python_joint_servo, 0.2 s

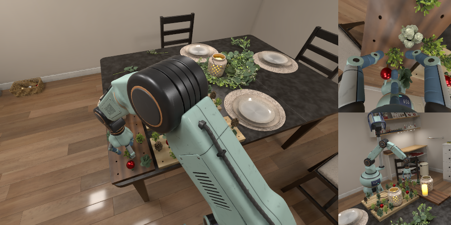R joints -30 37 92 -6 48 129, 435 263 93, -7 -4 -100, -7 -100 5, 56, tips 0 -36 147, 31 18 147, -31 18 147. Torso joints 250. Base. Head -18 48. Camera 49 186 736, 63 -21 -74, -31 -95 0
arm.servo_j([-0.521, 0.651, 1.603, -0.109, 0.833, 2.243])
arm.gripper.move(0.056)
arm.move_thumb(0.000, -0.036, 0.147)
arm.move_index(0.031, 0.018, 0.147)
arm.move_middle(-0.031, 0.018, 0.147)
torso.move(0.250)
base.move(0.000, 0.000, 0.000)
head.move(-0.316, 0.839)

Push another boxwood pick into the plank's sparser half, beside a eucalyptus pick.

arm.servo_j([-0.518, 0.679, 1.607, -0.113, 0.800, 2.245])
arm.move_middle(-0.032, 0.018, 0.147)
